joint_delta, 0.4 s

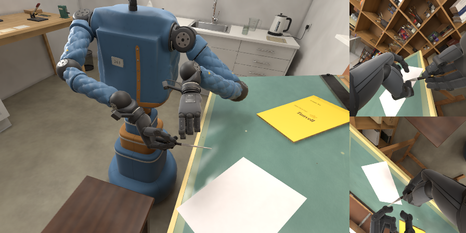R joints 72 -13 -84 64 -106 31 -20, 477 337 1017, 5 99 9, 16 9 -98, 0, tips 16 41 123, 24 50 124, 6 55 126, -13 48 121. L joints 17 58 -6 139 21 -89 46, 469 383 1053, 32 23 -92, -92 -17 -36, 12, tips 17 -27 107, 26 -66 109, 6 -44 75, -13 -40 66. Torso joints 383. Camera 903 440 1464, -77 -18 -61, -29 95 8

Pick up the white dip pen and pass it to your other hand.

R499500500500499499501501t502510497i500496499m500493497r500500500 L491500500488501522492499t500499499i500501499m500500499r500500500
